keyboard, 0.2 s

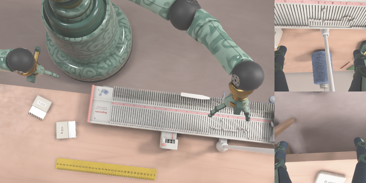R -305 916 199, 0 100 0, 99 0 -12, 83, tips 0 -50 96, 0 49 97. L 247 784 55, 2 89 -45, 99 -8 -11, 83, tips 0 50 97, 0 -49 97. Camera 930, 0 99 16, 100 0 0

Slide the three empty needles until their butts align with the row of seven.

esc
